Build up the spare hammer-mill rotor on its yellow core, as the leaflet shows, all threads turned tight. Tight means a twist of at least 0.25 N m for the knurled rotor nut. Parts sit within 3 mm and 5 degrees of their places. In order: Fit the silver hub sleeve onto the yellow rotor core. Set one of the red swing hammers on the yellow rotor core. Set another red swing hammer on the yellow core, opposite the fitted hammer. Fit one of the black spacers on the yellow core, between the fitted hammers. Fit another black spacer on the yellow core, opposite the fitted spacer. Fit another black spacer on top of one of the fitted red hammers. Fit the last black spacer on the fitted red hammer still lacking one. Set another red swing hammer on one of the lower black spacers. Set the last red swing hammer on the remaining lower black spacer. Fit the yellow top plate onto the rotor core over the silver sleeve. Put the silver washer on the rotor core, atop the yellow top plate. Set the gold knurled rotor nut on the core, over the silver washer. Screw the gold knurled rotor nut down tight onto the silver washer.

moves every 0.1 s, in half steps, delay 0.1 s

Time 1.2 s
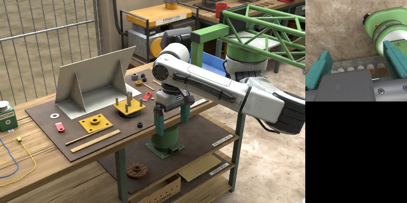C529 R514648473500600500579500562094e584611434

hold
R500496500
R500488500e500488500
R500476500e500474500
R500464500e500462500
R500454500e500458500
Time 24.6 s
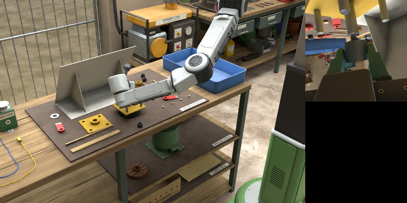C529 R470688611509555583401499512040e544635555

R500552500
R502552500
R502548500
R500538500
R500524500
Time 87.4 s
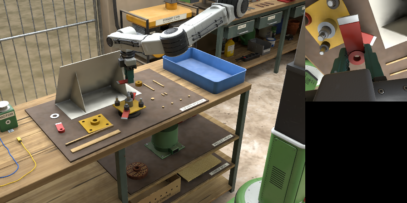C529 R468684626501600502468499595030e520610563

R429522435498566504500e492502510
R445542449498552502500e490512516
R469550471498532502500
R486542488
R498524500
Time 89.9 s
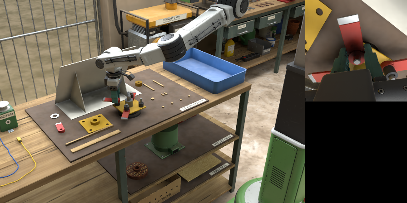C529 R454704613500600500514500599031e518618568

hold
hold
hold
R500480500
R500456500
R500434500e496460486
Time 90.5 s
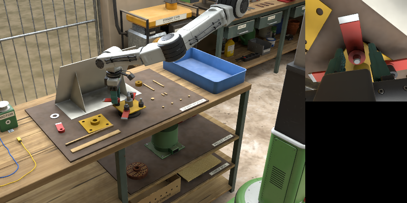C529 R453701613500600500514500599044e518616567

R500428500e496456486
R500438500e496462490
R502456500
R500478500
R500492500
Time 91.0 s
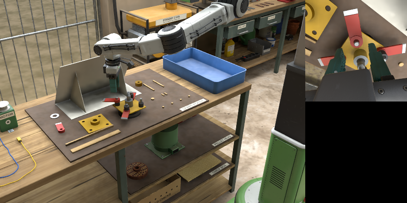C529 R454687613499600500514500599044e518608565

hold
hold
B500501500
B499505500
B499512500
B498518500
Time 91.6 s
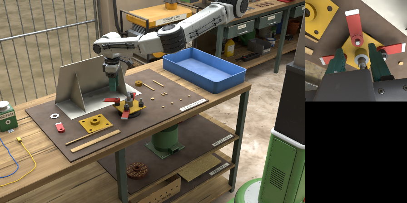C529 R453686612500600500514500599044e517608564

B498523500
B497528499
B496533499
B496537500
B496541500
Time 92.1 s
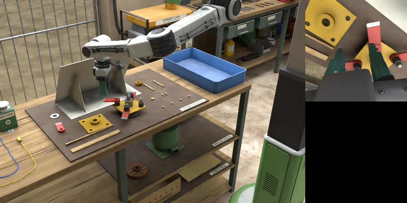C529 R440686600500600500514500599044e505608552

B495544500
B494546500
B495547500
B495548499
B495548500
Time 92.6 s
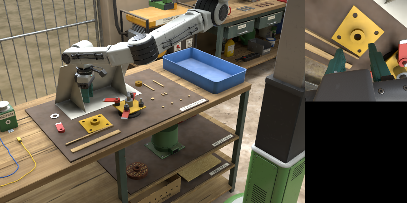C529 R424686584500600500514500599044e490608538

B495547500
B495545500
B495542499
B495539500
B496535500
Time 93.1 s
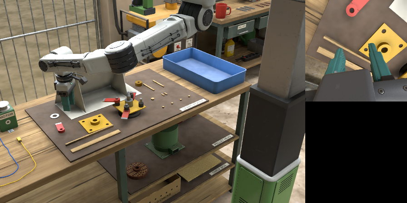C529 R407686567500600500514500599044e472608520

B497530500
B498525500
B498520500
B498514500
B499508500
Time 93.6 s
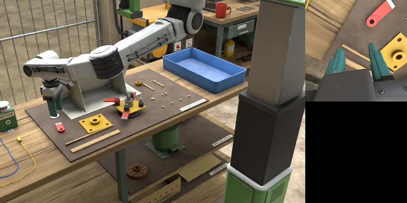C529 R396686557500600500514500599044e461608510

hold
hold
hold
hold
R500508508500514500500
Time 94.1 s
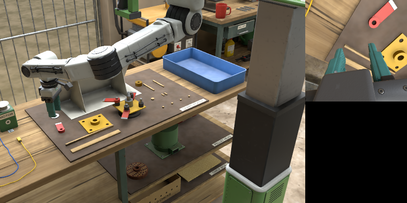C529 R395686556500600500514500599044e460608508

R498520518498532498503
R497532528496548498500
R497536532496560498505
R497540534496566498500e477512536
R495542536498568496500e475512539
